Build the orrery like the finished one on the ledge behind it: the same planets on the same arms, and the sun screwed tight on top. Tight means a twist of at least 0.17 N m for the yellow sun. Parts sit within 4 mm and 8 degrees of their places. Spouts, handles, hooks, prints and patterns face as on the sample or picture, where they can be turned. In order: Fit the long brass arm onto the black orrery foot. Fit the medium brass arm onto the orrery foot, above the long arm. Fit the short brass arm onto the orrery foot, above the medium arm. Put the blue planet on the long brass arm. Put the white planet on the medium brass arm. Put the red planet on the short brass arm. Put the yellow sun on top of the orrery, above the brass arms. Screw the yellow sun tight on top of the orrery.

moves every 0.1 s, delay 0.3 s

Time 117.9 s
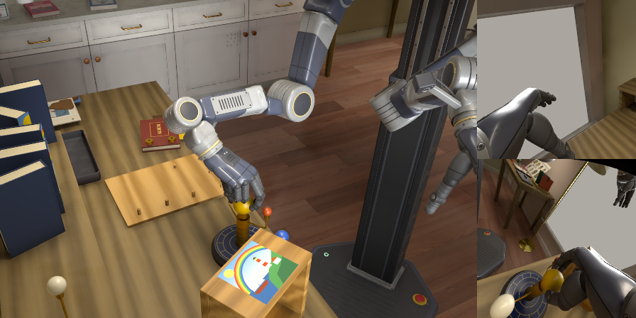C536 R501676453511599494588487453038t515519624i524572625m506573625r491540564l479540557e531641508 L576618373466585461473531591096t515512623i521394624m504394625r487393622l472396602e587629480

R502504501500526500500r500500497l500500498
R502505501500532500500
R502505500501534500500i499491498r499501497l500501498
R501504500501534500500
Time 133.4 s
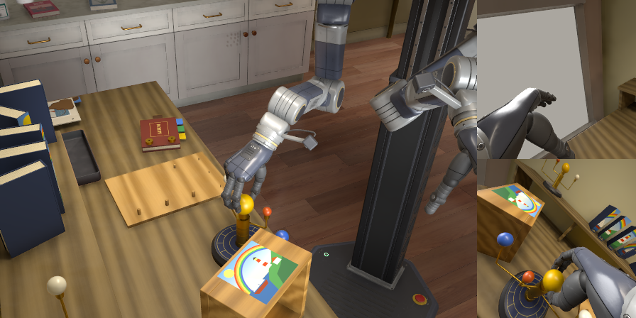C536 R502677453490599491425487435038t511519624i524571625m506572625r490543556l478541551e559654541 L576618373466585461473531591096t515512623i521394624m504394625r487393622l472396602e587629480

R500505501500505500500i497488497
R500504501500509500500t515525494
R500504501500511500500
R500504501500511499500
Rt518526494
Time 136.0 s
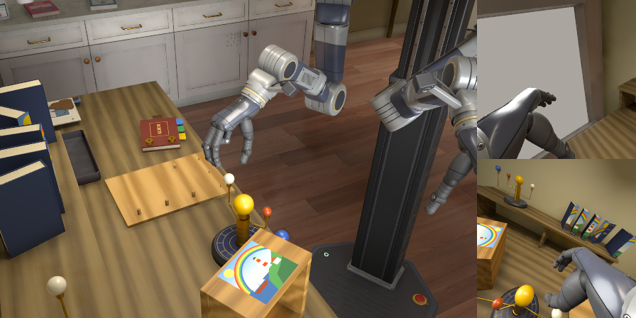C536 R492652463496595468410483461050t515514624i524579625m506580625r490542565l478539558e559654539 L576618373466585461473531591096t515512623i521394624m504394625r487393622l472396602e587629480

R497496505
R500499502
hold
hold
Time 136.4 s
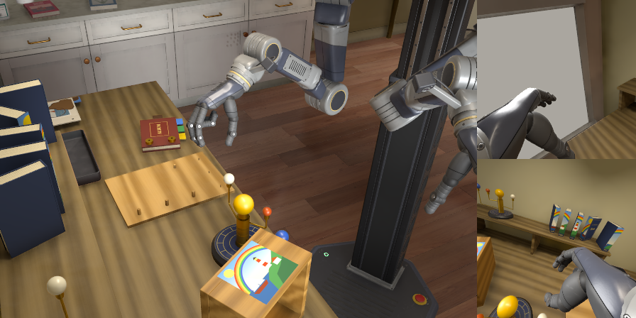C536 R485647472497589455407481469050t515514624i524579625m506580625r490540566l478539560e560654540 L576618373466585461472531591096t515512623i521394624m504394625r487393622l472396602e587629480

hold
hold
hold
hold
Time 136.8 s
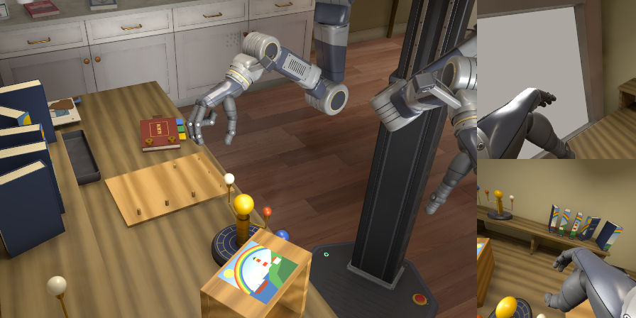C536 R485647472497589455407481469050t515514624i524579625m506580625r490540566l478539560e560654540 L576618373466585461472531591096t515512623i521394624m504394625r487393622l472396602e587629480

hold
hold
hold
hold
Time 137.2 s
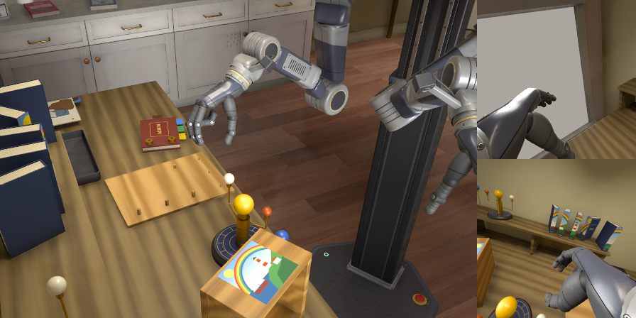C536 R485647472496589456407481469050t515514624i524579625m506580625r490540566l478539560e560654540 L576618373466585461472531591096t515512623i521394624m504394625r487393622l472396602e587629480

done
